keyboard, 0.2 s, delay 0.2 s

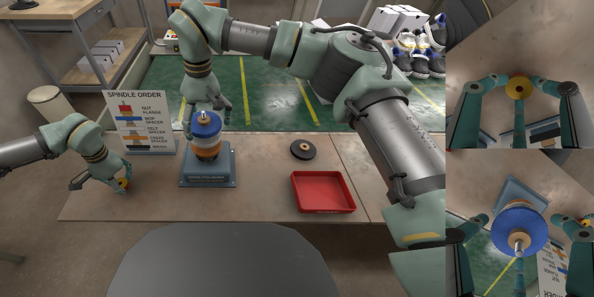R -53 371 408, 0 100 0, -100 0 -1, 114, tips 0 -65 146, 56 33 146, -56 33 146. L -340 567 322, 0 100 0, -100 0 0, 42, tips 0 29 146, 27 -14 146, -24 -14 146. Base. Head 0 50. Camera 1384, 0 77 64, 100 0 0

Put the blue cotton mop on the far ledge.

R> x3 thumb 0 5 0 index -4 -2 0 middle 4 -2 0 L> x15 thumb 0 4 1 index 5 -3 3 middle -4 -2 3
